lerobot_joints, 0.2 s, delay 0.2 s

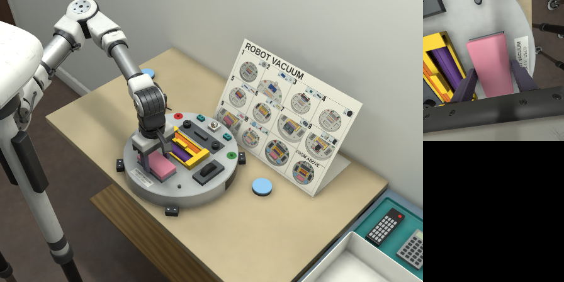R joints 0 103 92 130 81 81 -15, 394 -331 885, 0 1 -100, -91 41 0, 61. Torso joints 604. Base. Camera -394 -817 1906, 65 26 -72, 37 -93 0
{"j1.pos": 0.1, "j2.pos": 102.9, "j3.pos": 91.9, "j4.pos": 130.2, "j5.pos": 81.2, "j6.pos": 80.8, "j7.pos": -15.2, "grip.pos": 56, "t1.pos": 604.3, "forward.pos": 0.0, "left.pos": 0.0, "turn_left.pos": 0.0}

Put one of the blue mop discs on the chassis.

{"j1.pos": -4.1, "j2.pos": 104.7, "j3.pos": 87.0, "j4.pos": 129.8, "j5.pos": 76.6, "j6.pos": 83.3, "j7.pos": -11.3, "grip.pos": 58, "t1.pos": 604.3, "forward.pos": 0.0, "left.pos": 0.0, "turn_left.pos": 0.0}
